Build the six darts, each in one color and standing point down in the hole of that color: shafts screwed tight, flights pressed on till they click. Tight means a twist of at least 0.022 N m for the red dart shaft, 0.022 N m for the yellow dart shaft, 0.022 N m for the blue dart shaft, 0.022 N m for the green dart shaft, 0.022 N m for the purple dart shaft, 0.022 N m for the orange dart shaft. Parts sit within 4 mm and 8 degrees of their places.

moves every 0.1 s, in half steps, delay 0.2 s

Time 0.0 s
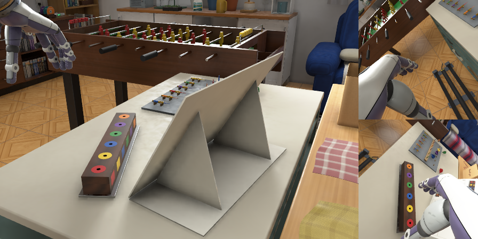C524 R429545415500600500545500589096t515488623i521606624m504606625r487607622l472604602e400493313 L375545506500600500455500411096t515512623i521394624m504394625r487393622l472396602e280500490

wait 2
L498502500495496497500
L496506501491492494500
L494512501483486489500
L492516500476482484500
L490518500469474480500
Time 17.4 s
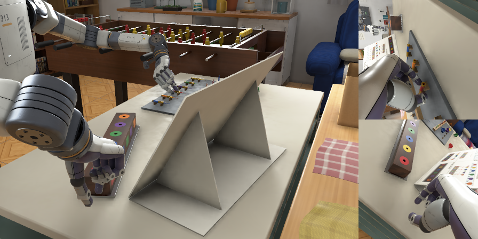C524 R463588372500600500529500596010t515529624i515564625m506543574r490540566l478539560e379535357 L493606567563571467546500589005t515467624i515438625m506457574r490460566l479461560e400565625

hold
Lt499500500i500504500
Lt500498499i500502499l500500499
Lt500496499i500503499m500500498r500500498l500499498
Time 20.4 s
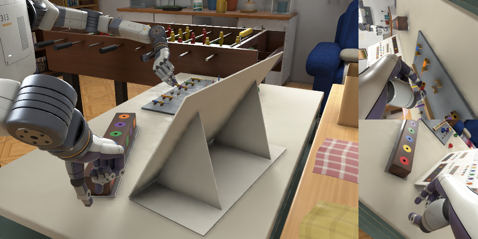C524 R463588372500600500529500596010t515529624i515564625m506543574r490540566l478539560e379534357 L493598567562571467546500589000t515463624i517443626m506456569r490459561l479460555e402548630

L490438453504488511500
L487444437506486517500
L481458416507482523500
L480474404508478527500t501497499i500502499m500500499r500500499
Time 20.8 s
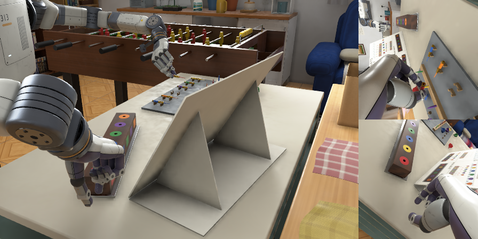C524 R463588372500600500529500596010t515529624i515564625m506543574r490540566l478539560e379534357 L492587561561575473541500591000t515463624i517443626m506456569r490459561l479460555e403544631

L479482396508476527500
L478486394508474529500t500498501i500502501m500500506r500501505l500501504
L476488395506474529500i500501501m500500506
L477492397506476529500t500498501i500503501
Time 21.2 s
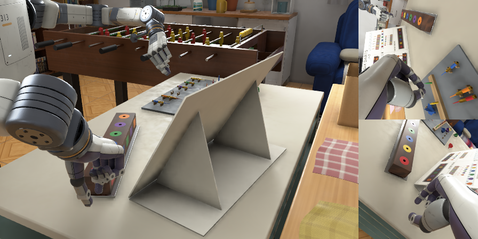C524 R463588372500600500529500596010t515529624i515564625m506543574r490540566l478539560e379534357 L488581543550586485528501596000t515459623i517447624m506456568r490459561l479460555e413542626

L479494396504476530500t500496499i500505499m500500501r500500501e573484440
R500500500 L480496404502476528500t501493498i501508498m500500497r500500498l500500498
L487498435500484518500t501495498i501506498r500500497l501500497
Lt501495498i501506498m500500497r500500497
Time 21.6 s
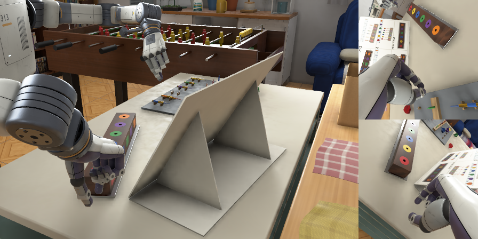C524 R463588372500600500529500596010t515529624i515564625m506543574r490540566l478539560e379535357 L482580522532595496511500599000t515459625i516447626m506456574r490460566l479461559e428540615

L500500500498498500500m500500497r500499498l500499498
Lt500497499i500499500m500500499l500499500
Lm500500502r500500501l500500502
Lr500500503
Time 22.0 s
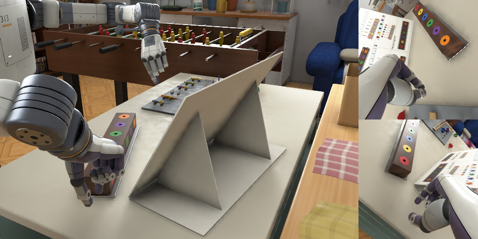C524 R463588372501600500529500596010t515529624i515564625m506543574r490540566l478539560e379535357 L481579514525597498503501600000t515461625i517450625m506457570r491460563l479461556e433539610

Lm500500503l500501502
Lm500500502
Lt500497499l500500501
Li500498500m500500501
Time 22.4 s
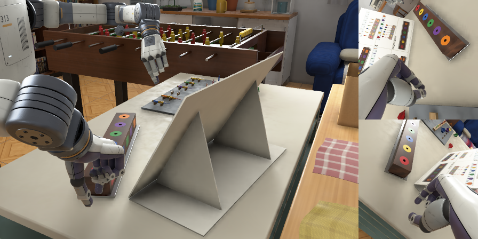C524 R463588372500600500529500596010t515529624i515564625m506543574r490540566l478539560e379535357 L481579514525597498503501600000t515461625i517450625m506457573r491460565l479461558e433539610

Lt500500499i499495501
Lt500506499i499489501r500500501
Lt500510499i498483501
Lt500510500i498487500
hold
Lt500502500
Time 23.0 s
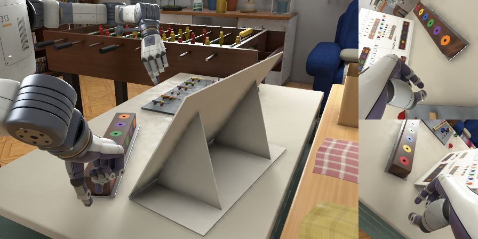C524 R463588372500600500529500596010t515529624i515564625m506543574r490540566l478539560e379535357 L481579514525597498503501600002t515466624i516442626m506457574r491460566l479461559e433539610

hold
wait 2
R500490502 L501500504500504502500
R501478506 L504502509500510502500
R501460514 L508504517503518504500
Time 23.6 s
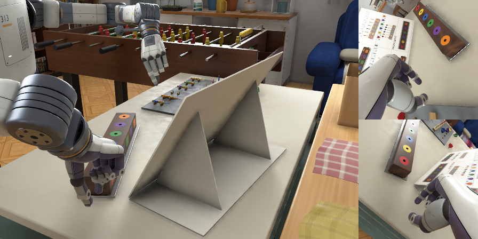C524 R463588372500600500529500596010t515529624i515564625m506543574r490540566l478539560e379535357 L481579514525597498503501600011t515471624i515435626m506457574r491460566l479461559e433539610

R503448522 L509506525503524505500
R505448536 L510506531504532507500
R505460546 L513506534504536507500
R506484550 L514506536506538509500
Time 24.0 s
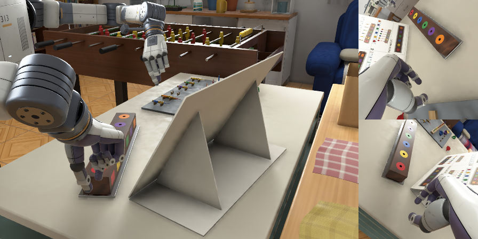C524 R463581375501600500529500596010t515529624i515564625m506543574r490540566l478539560e379534357 L482580517522598497514500599011t515471624i515435626m506457574r491460566l479461559e433540610

R505504546 L514508536506538509500
R505516534 L514508536506538509500
R502516520 L514508536506538509500
R502510510 L514506536506538509500
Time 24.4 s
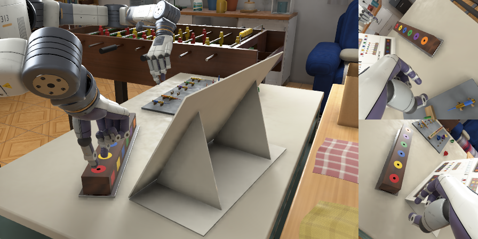C524 R464576383501600500529500596010t515529624i515564625m506543574r490540566l478539560e380534357 L484581523516599495537499593011t515471624i515435626m506457574r491460566l479461559e435541607

L514506536506538509500
R500502500 L514508536506538509500
L514508536506538507500
L513508534507538507500
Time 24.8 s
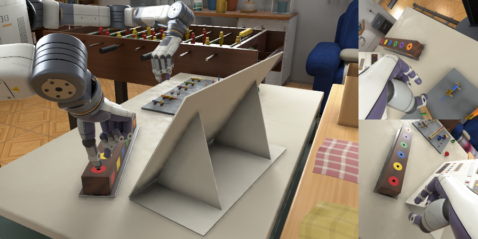C524 R465579387500600500529500596010t515529624i515564625m506543574r490540566l478539560e380534358 L486583532507600495563499577011t515471624i515435626m506457574r491460566l479461559e440541601

L513508534507538507500
L513508534509538504500
L513508534511538502500e518472470
L511506534511538502500e519454472
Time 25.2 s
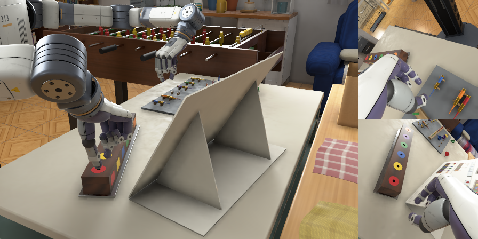C524 R465579387500600500529500596010t515529624i515564625m506543574r490540566l478539560e380534357 L489585539501600498582500557011t515471624i515435626m506457574r491460566l479461559e444540594

L511506534511538502500e517452472
L512508536511538502500e515462472
R500498500e500494498 L513506534511538502500e512464471
L513508534511538502500e508466472
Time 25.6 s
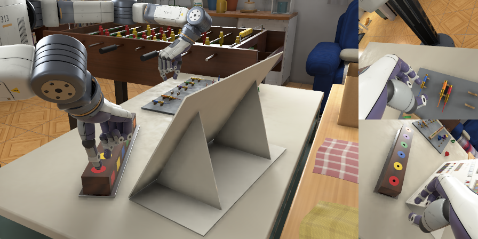C524 R465579387500600500529500596010t515529624i515564625m506543574r490540566l478539560e380534357 L491586547500600504595499533011t515471624i515435626m506457574r491460566l479461559e447533589

L511508534510538500500e511466473
L511506534510538500500e509466476
L511506534511536502500e503466477
L511508534511538502500e503480483
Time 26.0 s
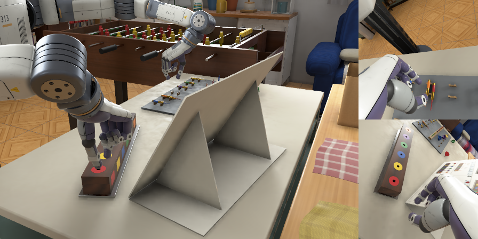C524 R464579387500600500529500596010t515529624i515564625m506543574r490540566l478539560e380534357 L494588554501599511600499505011t515471624i515435626m506457574r491460566l479461559e450526583

L512508536510538500500e501488494
L509508535510538498500e495486505
L509506535509538496500e494486511
L509508535507538494500
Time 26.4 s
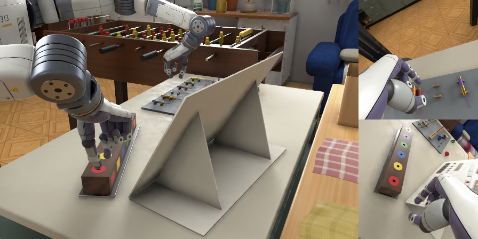C524 R464579387500600500529500596010t515529624i515564625m506543574r490540566l478539560e380534357 L496589562504598518598500478011t515471624i515435626m506457574r491460566l479461559e450522580

L509508535507538494500
L510508537507538493500
L510508537509538492500
L510508537509538494500
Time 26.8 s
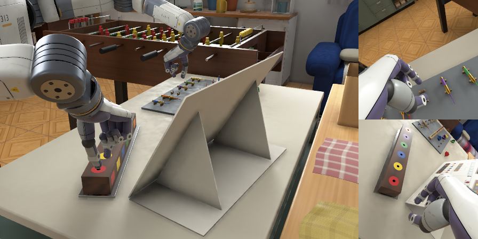C524 R464579387501600500529500596010t515529624i515564625m506543574r490540566l478539560e380534357 L499591570513597521588499453011t515471624i515435626m506457574r491460566l479461559e449519583

L509506535507536494500
L509508535507538494500
L508508537507538493500
L510508537507538493500
